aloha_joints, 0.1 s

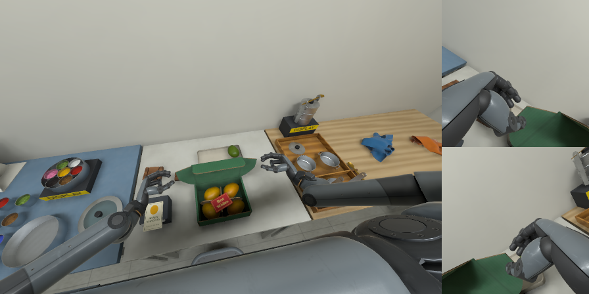R joints 29 91 -90 121 87 46 57, 447 -267 217, 35 90 -26, 93 -36 1, 22, tips 16 28 123, 25 67 125, 6 67 125, -13 40 66. L joints -11 68 -37 128 115 21 12, 440 150 214, 38 -89 -26, -92 -39 1, 28, tips 17 -25 123, 26 -69 125, 6 -69 125, -13 -40 67. Torso joints 821. Base. Camera 124 -13 770, 62 -11 -77, -17 -98 0
[-0.196, 1.194, -0.652, 2.242, 2.001, 0.362, 0.218, 0.29, 0.017, -0.025, 0.123, 0.026, -0.069, 0.125, 0.006, -0.069, 0.125, -0.013, -0.040, 0.067, 0.512, 1.592, -1.576, 2.111, 1.519, 0.797, 0.996, 0.23, 0.016, 0.028, 0.123, 0.025, 0.067, 0.125, 0.006, 0.067, 0.125, -0.013, 0.040, 0.066, 0.821, 0.000, 0.000, 0.000]

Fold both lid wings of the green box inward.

[-0.123, 1.158, -0.705, 2.217, 2.085, 0.376, 0.131, 0.29, 0.017, -0.025, 0.123, 0.026, -0.069, 0.125, 0.006, -0.069, 0.124, -0.013, -0.041, 0.067, 0.522, 1.548, -1.558, 2.109, 1.578, 0.772, 0.937, 0.28, 0.016, 0.025, 0.123, 0.025, 0.069, 0.125, 0.006, 0.069, 0.125, -0.013, 0.040, 0.066, 0.821, 0.000, 0.000, 0.000]
